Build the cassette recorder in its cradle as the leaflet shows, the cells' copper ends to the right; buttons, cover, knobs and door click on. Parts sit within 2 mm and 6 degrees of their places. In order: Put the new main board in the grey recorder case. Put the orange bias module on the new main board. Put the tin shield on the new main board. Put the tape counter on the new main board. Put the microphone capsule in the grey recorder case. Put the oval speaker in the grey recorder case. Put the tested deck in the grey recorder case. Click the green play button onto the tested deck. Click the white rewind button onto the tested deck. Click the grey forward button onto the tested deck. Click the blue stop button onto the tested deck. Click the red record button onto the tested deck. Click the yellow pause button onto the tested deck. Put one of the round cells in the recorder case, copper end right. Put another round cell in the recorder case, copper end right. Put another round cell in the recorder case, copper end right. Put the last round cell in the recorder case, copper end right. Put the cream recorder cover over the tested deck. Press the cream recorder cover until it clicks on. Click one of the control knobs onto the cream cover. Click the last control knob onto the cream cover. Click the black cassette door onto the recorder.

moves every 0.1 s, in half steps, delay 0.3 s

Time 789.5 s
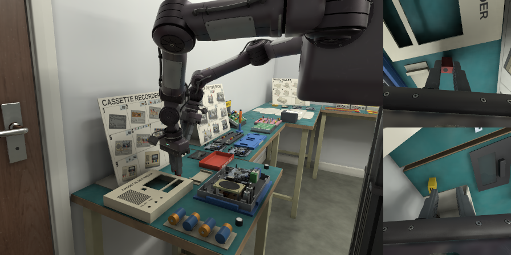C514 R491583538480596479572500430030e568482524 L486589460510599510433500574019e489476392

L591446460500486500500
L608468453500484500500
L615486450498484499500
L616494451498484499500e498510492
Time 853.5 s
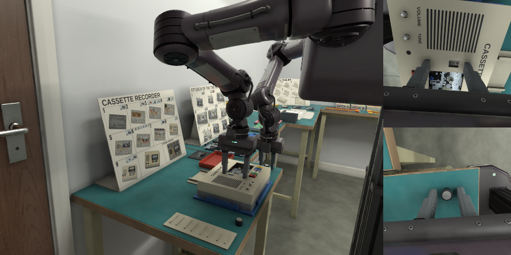C514 R576597491509598515588500452034e593483536 L534583438500600500413500548057e488484388

L502488497
hold
hold
hold
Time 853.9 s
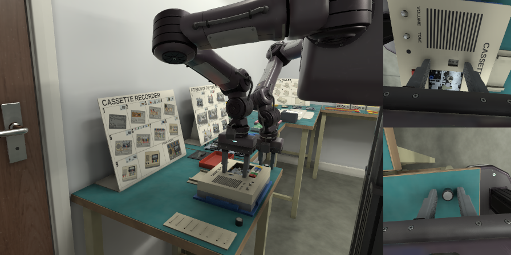C514 R576597491509599515588500452034e593483536 L534581438500600500412500548057e488483389

hold
hold
R501498496
R499500494
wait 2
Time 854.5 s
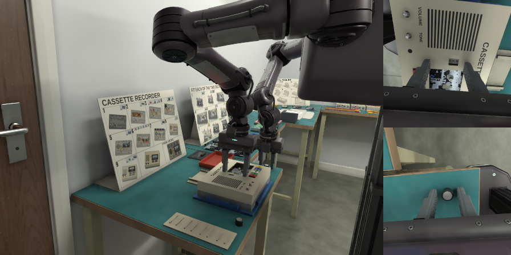C514 R576597491509598515588500452034e593483536 L534581438500600500412500548057e488483388

hold
R501498498502502501466
hold
R502498497500500500500
hold
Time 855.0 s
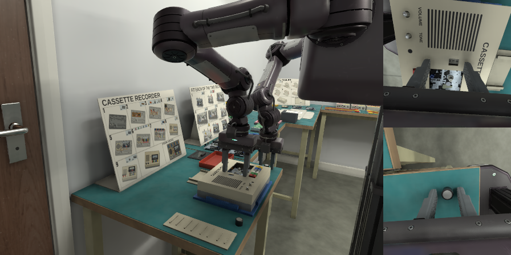C514 R576597491508598515587500451034e592483536 L534581438500600500412500548057e488483388

hold
hold
hold
hold
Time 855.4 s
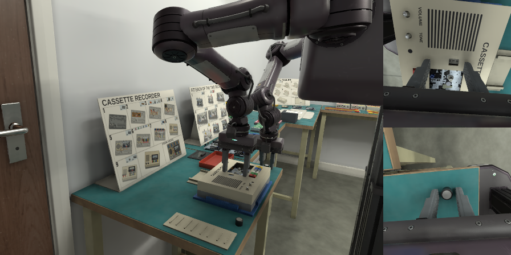C514 R576597491509598515587500451019e593483536 L534581438500600500412500548057e488483388

R499488497 L500494490
R499470497e520498506 L494484477
R495448489e522496508 L488478450
R491426474e489478502 L482480417
R479420449e433466485 L473484391
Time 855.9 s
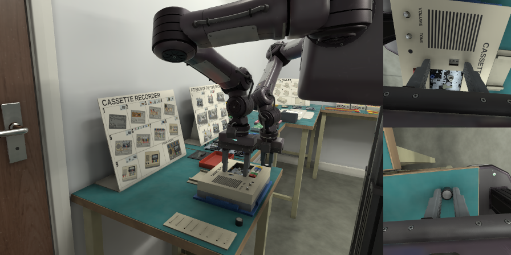C514 R576595491508598515587500451019e595483536 L533580436500600500413500548057e487482386

R464434419e381470461 L468488378
R452454401e348466432 L467488375
R451476395e349466408 L468488378
R452490394e368466392 L472488381
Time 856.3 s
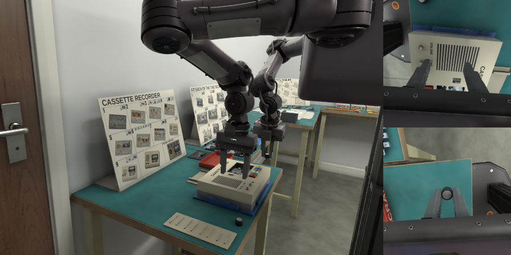C514 R572580483508599515587500451019e582477533 L529576418500600500412500548057e484477363

R452492389e390474385 L475488388
R452494389e414474385 L482494407
R451494391e434486389 L490502437e566512405
R450494393e453502399 L492506465e542512449
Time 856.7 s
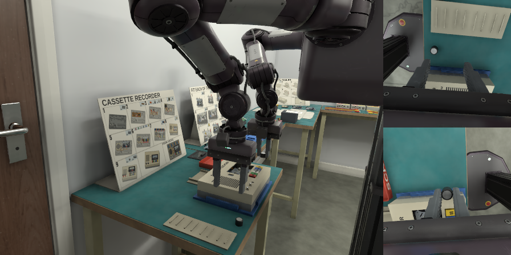C514 R559575457509598516587500451019e552471509 L521573388500600500413500549057e494472327

R453496399e465512410
R456498412e474510419 L500500500
R467500428
R479506446
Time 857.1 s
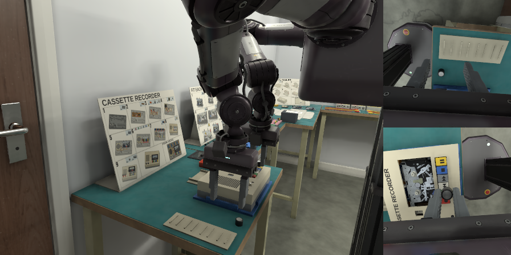C514 R550574436509598516587500451019e541470486 L519574379500600500412500548057e504474314

R488514465
R493518483
R498518496
R502514501
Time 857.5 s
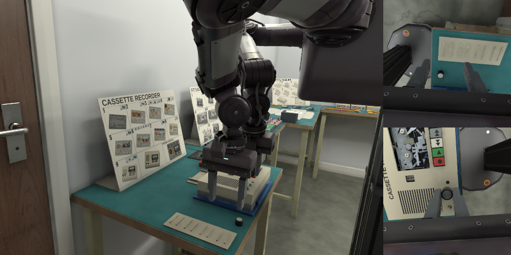C514 R543575421509598516587500451019e538473474 L519574379500600500412500548057e504474314

hold
hold
hold
hold
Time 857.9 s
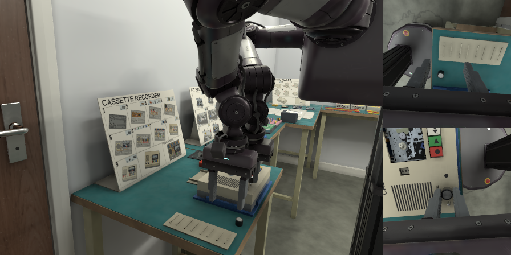C514 R542578420509598515587500451019e538474473 L519574379500600500412500548057e504474314

hold
R505498503 L504500505
hold
R502500504
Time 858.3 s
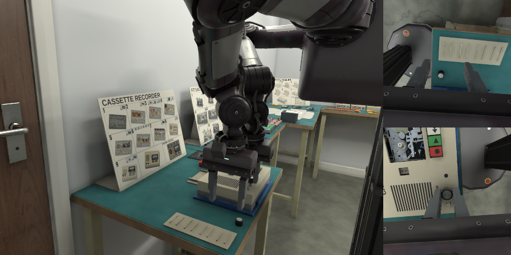C514 R542578420509598515587500451019e538474473 L519574379500600500412500548057e504474314

hold
hold
R503500499
R504504501
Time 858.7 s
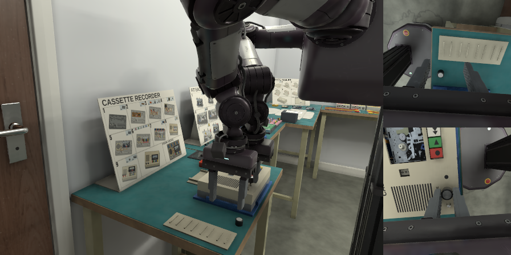C514 R542578420509598515587500451019e538474473 L519574380500600500412500548057e503474315

R503508502
R502510501
R503510499
R503512502
R502508501
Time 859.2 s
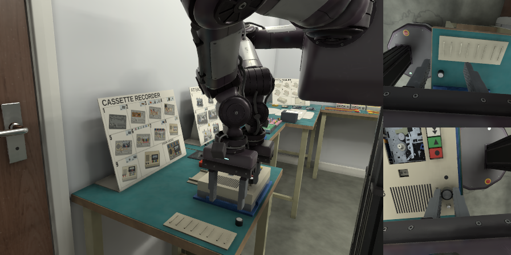C514 R542580420509598515587500451019e538475473 L519574380500600500412500548057e503474315

R502508501502500501500
hold
hold
R503504502
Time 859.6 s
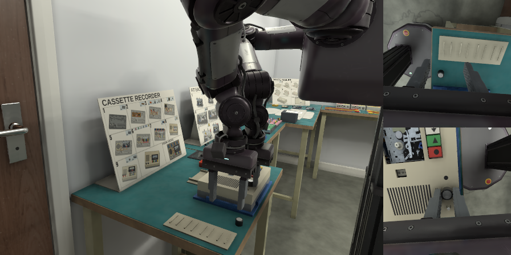C514 R542581420509598516587500451019e538476472 L519574379500600500412500548057e503474315

R503500502
hold
hold
R503500502500500500515 L504498501500500500477
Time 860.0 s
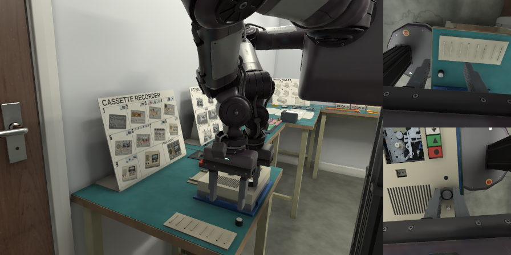C514 R542581420508598516587501451019e538476472 L519575380500600500412500548057e503474315

R503500502500500500510
hold
L502498501
hold
hold
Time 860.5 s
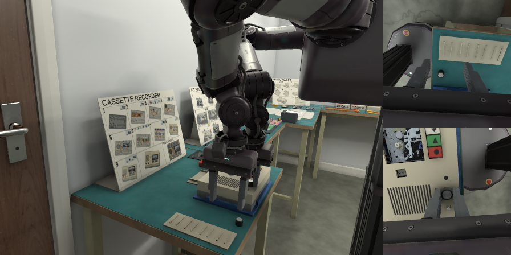C514 R542581420508598516587501451020e538476472 L519574379500600500412500548057e504474315

R500496500
R502480501
R499466509
R492468540497500501500
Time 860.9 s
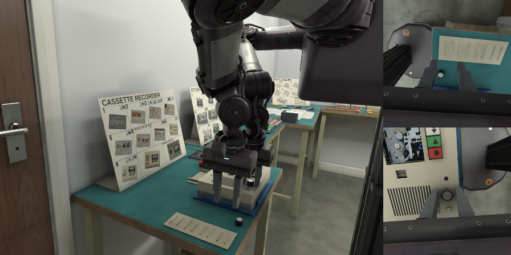C514 R542581420508598516587501451029e538476472 L519574379500600500412500548034e504474314

R481476577496498502500 L505500503
R473490603496498502500 L515502517
R469500612496498502500e533470596 L526508533e467520541
R468506614493498503500e541470592 L542520551
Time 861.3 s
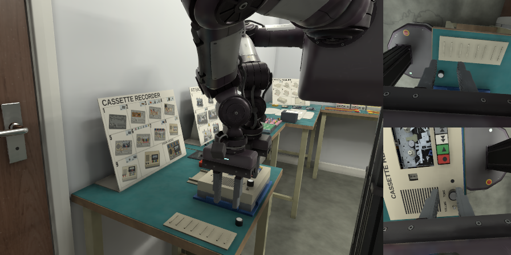C514 R540575429507599514588501452029e540471483 L519575379500600500412500548034e503474315

R469506615493500503500 L553532564
R469506615495500504500 L545532555
R469508615495498504500 L531526536
R469506612495498504500 L519514515
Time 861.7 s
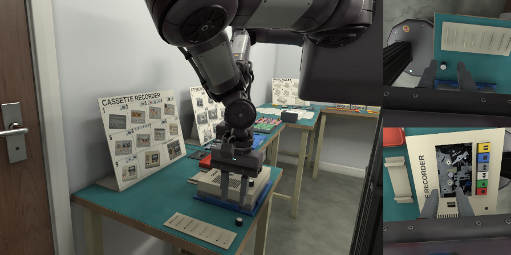C514 R532576454506599510588500453029e549465504 L527579390500600500412500548034e492480332

R469506612e557510561 L508504503
R468506614496500502500e561526559
R469508615495498504500e558524550
R468508617495498504500
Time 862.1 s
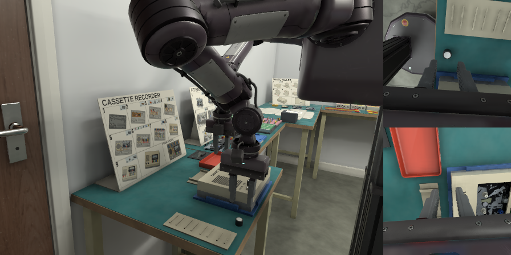C514 R524577479503600507589500454029e561464519 L531583395500600500412500548034e489484341

R469506615496498502500
R471506606496500502500
R474506591495500504500
R482510565
